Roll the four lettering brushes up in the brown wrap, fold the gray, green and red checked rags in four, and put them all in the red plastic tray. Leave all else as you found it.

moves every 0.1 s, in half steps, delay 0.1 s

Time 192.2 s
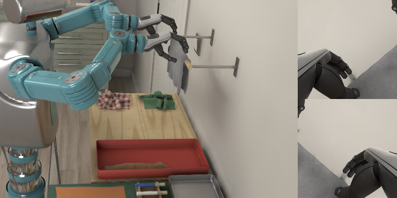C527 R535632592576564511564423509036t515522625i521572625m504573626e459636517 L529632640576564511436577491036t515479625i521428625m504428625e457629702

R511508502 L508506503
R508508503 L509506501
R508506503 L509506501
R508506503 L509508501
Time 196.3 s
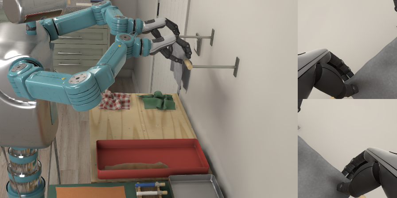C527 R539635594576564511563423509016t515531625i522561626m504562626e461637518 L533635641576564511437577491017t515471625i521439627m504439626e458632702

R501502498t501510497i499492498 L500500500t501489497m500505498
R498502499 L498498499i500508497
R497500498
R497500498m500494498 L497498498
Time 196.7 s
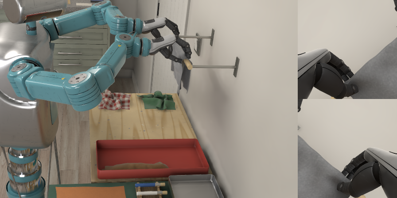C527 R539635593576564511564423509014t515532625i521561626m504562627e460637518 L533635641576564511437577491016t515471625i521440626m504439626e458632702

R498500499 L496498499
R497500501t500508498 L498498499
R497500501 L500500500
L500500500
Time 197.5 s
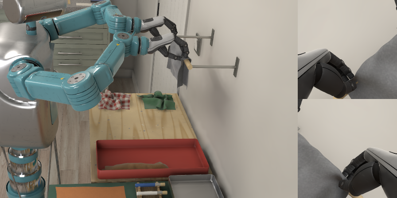C527 R537634593576564511564423509003t515538623i521556625m504557625e460637518 L531634640576564511437577491004t516463623i521445624m504443625e457631703

R497498501 L497498501
R497498501 L498496499
R497496501 L497496498
R497496498
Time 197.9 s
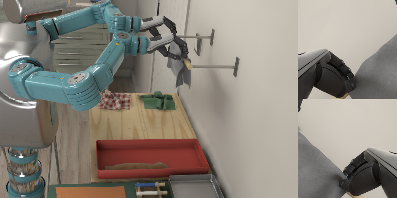C527 R537634593576564511564424509002t515539623i521555625m504556625e460637517 L531633640576564511436577491002t516462623i521445624m504443625e457631703

R496496499 L496498499
Ri500497499 Le497492501
R497498501 L497496501
R496498499 L497496501
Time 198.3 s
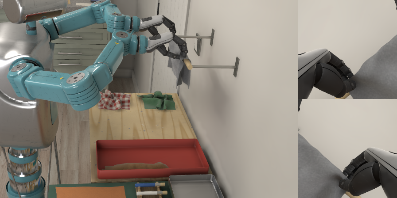C527 R536633593576564511564423509002t515539623i521555625m504556625e459636517 L530632640576564511437577490002t516461623i521446624m504443625e457629703

L496498499
R498496499
R497496501 L498498499
L498498499
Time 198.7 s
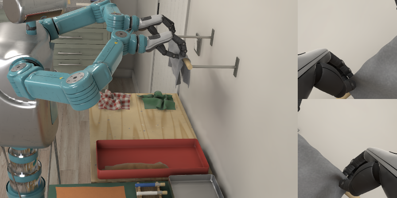C527 R536632593576564511564423509002t515539623i521555625m504556625e459636517 L529632640576564511437577491002t516461623i521446624m504443625e457629703

hold
hold
hold
hold
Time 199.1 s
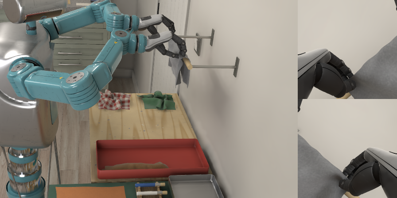C527 R535632593576564511564423509002t515539623i521555625m504556625e459636517 L529632640576564511436577491002t516461623i521446624m504443625e457629703

hold
hold
hold
Rt501505499i500496499m500499500 Lt500497500i500502500m500501500
R498500499t501510497i500493498m500497499 Lt501491497i499506498m500503499
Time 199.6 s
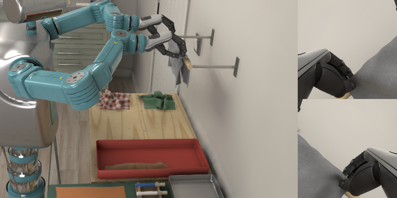C527 R535632593576564511564423509002t515539623i521555625m504556625e459636517 L529632640576564511436577491002t516461623i521446624m504443625e457629703

R497496498t502514495i499490496m500496498 L497496501499502502500t501487496i499508497m500504498
R494492498t502514495i499489496m500496498 L493492500t501487495i499510496m500505498
R491488499499500502500t502514495 L491488499499500502500
R491486499 L489486498t501487495
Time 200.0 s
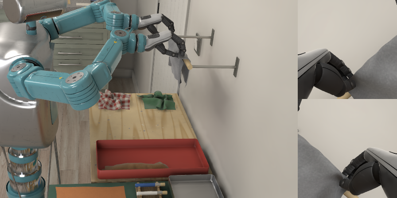C527 R535631593576565511564424509000t515541623i521555625m504554624e459635517 L528631640575565510436576491000t516460623i521446625m504446624e456628703

R489484498499500502500 L489484498501500503500
R487484498501500503500m501496499 L487484498
R485480497501500503500e491484499 L484482499501500503500
R483480496499500504500i499488495e489482498 L482480498499500504500
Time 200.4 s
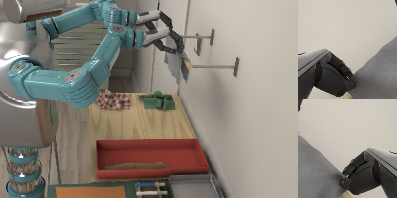C527 R532628592574566511565425510000t515541623i521555625m504554624e457633517 L525627639574566510435575491000t516460623i521446625m504446624e456626703

R481478497t502515494e491484499 L481478497
R479476498498500503500 L479476495499500504500
R476476496499500504500m500496498 L476478496
R473476497499500504500 L473476497499500504500
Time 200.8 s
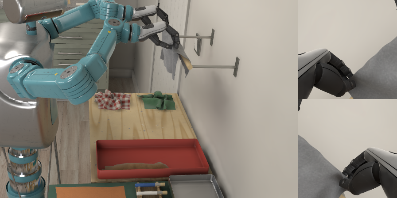C527 R528623592573568510567427510000t515541623i521555625m504554624e456630516 L521623639572569510432573490000t516460623i521446625m504446624e454623702

R469478496499500504500 L469478496499500504500e489478498
R466480497499502504500 L466480497499500504500e488476497
R463482494499502504500 L462480496499500504500
R460486495498500506500 L460484495498498506500
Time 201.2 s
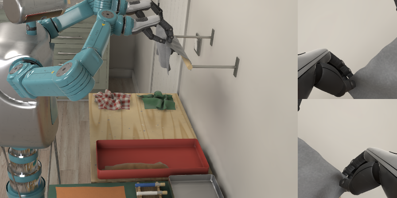C527 R521618591571570510570429510000t515541623i521555625m504554624e453627516 L514618638570571510430571490000t516460623i521446625m504446624e452619702

R457490495498500506500 L457490495498500506500e485474497
R457496495498500506500 L457496495500500507500e478466504
R461500500500500507500 L460502502500500507500e476466508
R467510507499500509500 L466510504499500509500e476470510
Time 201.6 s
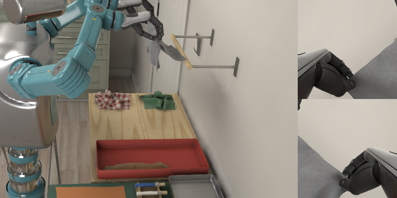C527 R511617590568573509572432511000t515541623i521555625m504554624e451625514 L505616637567574509427567490000t516460623i521446625m504446624e448612702

R475522512499500509500 L474520509499500509500e478476514
R483532515498500511500 L483528515499500509500e482486519
R492538519498500511500 L489538519498500511500e493500522
R497544522498500511500 L496544524498500513500
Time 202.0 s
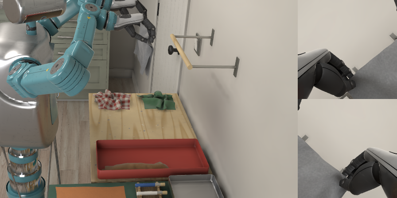C527 R506622592562578508577437511000t515541623i521555625m504554624e452624516 L499622639562578508423563489000t516460623i521446625m504446624e445610706

R499548526499500512500 L500548524499500512500
R501552527499500512500 L502550526498500511500
R502552526499500512500e517500518 L502552526499500512500t501486495
R504550527498500511500 L501552527499500512500
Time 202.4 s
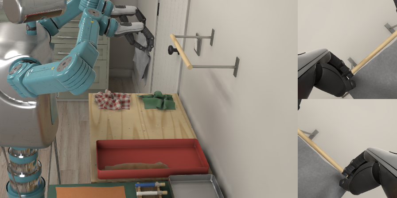C527 R506633598556583508582444512000t515541623i521555625m504554624e456624520 L499632645555583507418556488000t516460623i521446625m504446624e446615712

R502550526498500511500 L502550526499500512500
R503552528498500513500 L504550527497498512500i499511496m500504499e501522527
R503552528498500513500 L504552527497498512500
R504550527498500511500 L503552528499500512500
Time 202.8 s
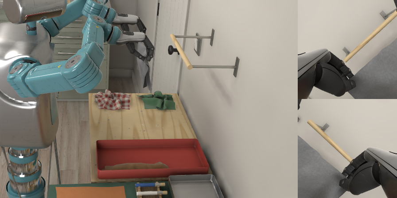C527 R506644604548587507587452513000t515541623i521555625m504554624e461625525 L499644650548588506413548487000t516460623i521445625m504446624e447620718

R503550528498500511500 L502550530499500512500t502485494
R504550529499500512500 L504550529498500511500
R503548531499500512500e520504528 L503550531498500511500
R505548532498500511500 L504548534499500512500
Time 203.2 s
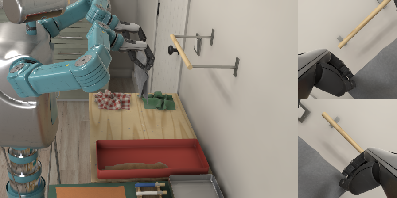C527 R507656610541591505590459513000t515541623i521555625m504554624e466627531 L500655657541591505410541487000t515460623i520446625m504447624e446627724

R504546534499500509500 L504546534499500512500
R504548534499500512500 L505546535499500512500i500512495
R505546535499500512500 L505548535498500511500
R505546535498498511500 L504546534498500511500
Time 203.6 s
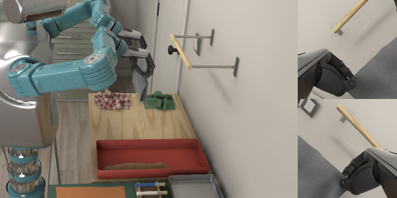C527 R507666617533594504593467513000t515541623i521555625m504554624e471630539 L500665664533594505407533487000t516460623i521446625m504447624e444634731

R505546535498498511500 L504546534498500511500i499511496
R505546535499500512500 L505546535499500512500m500504498
R504546537501500510500e516514537 L504546537499500512500
R503546536499500509500 L504546537498500511500
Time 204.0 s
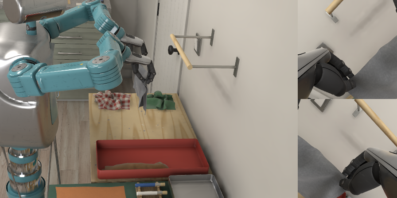C527 R508676625525597503596475514000t515541623i521555625m504554624e475634547 L501676672525597504404525486000t516461623i522446625m504447624e441640737

R504544534498500511500 L504546534498500511500i499511495
R505544532498500511500 L505544532498500511500
R504542529499500509500 L506542531498500511500
R504540527499500509500 L504540529499500509500
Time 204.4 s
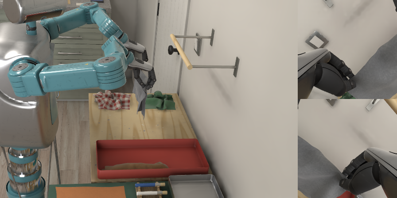C527 R509686632517598502597483514000t515541623i521555625m504554624e478638555 L502686679517599502402517486000t516461623i522446625m504447624e438646742

R503538524499500509500 L502538526499500509500
R503538521500500507500 L503536521499500509500
R504534519500500507500e505516518 L503536517500500507500
R503534517500500507500e503510517 L503534514498500506500
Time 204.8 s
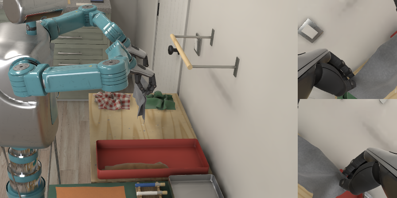C527 R509694637511599501598489514000t515541623i521555625m504554624e480643560 L502694684510599501402510486000t516460623i522446625m504447624e436650744

R502532511500500507500 L502532511498500506500
R500530507500500507500 L502530508498500506500
R501528506498500506500 L501528506498500506500
R502526504499500504500 L501526506501500506500
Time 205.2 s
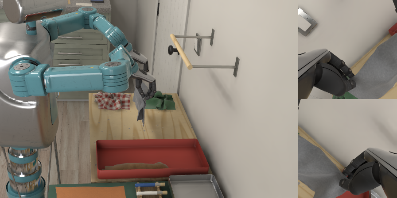C527 R510701639506600500599494514000t515541623i521555625m504554624e480645563 L502701686505600500401505486000t516460623i522446625m504447624e435652745

R501524503499500504500 L501524503499500504500e500502500
R501522503499500504500 L502522501499500504500
R501520503 L501518503499500504500
R502518501501500503500 L499518502
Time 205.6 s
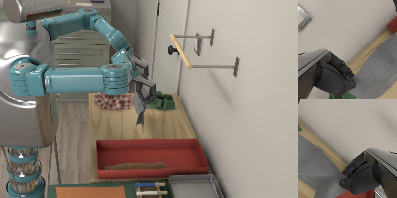C527 R510706640502600500599498514000t515541623i521555625m504554624e481648564 L502706687502600500401502486000t516460623i522446625m504447624e435653744

R502514501501500503500 L502514501499500502500
R500510500501500503500 L502512501501500503500
R500506500
hold
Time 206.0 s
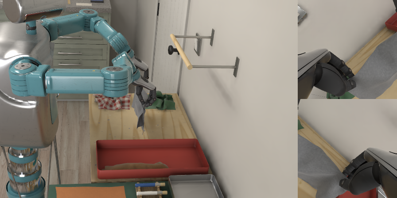C527 R510709640500600500599500514000t515541623i521555625m504554624e481650564 L503709687500600500401500486000t516461623i522446625m504447624e436654744

hold
hold
hold
hold
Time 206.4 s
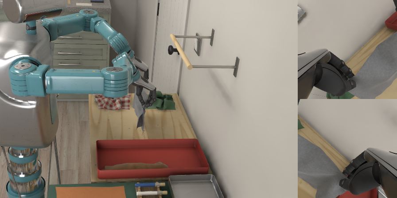C527 R510709640500600500599500514000t515541623i521555625m504554624e481650564 L503709687500600500401500486000t516461623i522446625m504447624e436654744

hold
R500504500 L500504500
R498508499 L500508500
R498512499 L499512502
R498514499 L497516501
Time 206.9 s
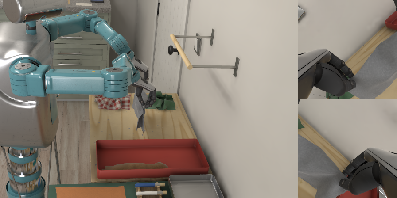C527 R510711640500600500599500514000t515541623i521555625m504554624e481651564 L503710687500600500401500486000t516461623i522446625m504447624e436655744

R498518499 L497518501
R497520501 L499520502
R497524501499498502500 L499524502
R494526498 L496526502498500499500
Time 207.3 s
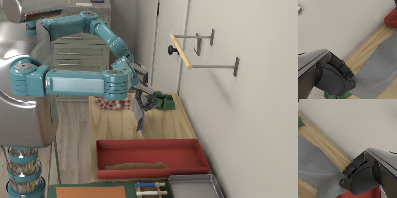C527 R509715640500600500599500515000t515541623i521555625m504554624e481653564 L502715688500600500401500486000t516461623i522446625m504447624e436658744

R491526496500500500500 L490526501
R485526497 L484526499
R478526497e502508501 L478526497
R473524497 L473526497e495508504
